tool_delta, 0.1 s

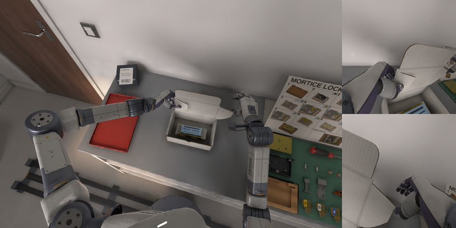R 266 778 421, -19 83 52, 18 -49 85, 43, tips 15 18 125, 21 76 126, 4 76 125, -13 76 122, -27 79 109. L 10 791 429, 78 60 -19, -28 6 -96, 1, tips 15 -42 122, 20 -58 125, 4 -58 123, -13 -57 122, -27 -58 110. Base. Camera 946, -3 90 44, 100 4 0

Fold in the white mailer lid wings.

R510491498500500500502t500500500i500501500m500501500r500500500l500501500 L499500501500500500499t505472485i499520490m500507496r500503499l500500500 B500500500
